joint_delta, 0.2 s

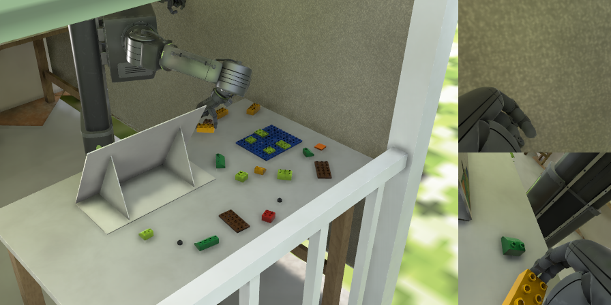R joints 82 39 -117 116 109 -64 -98, 280 -111 61, 0 0 -100, -96 29 0, 58, tips 13 3 105, 20 73 105, 5 73 105, -8 34 48, -18 34 43. L joints 70 136 -87 130 51 -23 51, 300 560 272, 31 15 -94, -85 -39 -34, 9, tips 14 -24 91, 14 -55 92, 5 -37 62, -8 -34 56, -18 -33 50. Torso joints 761. Base. Camera -37 -1831 1077, 19 82 -55, 97 -23 0

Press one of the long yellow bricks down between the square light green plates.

R507560526422559492477485t502533495i499483498m500484497r499501499l500500500 L500499500500500500500499t500500500i500501500m500500499r500500499l500500500 B500500500
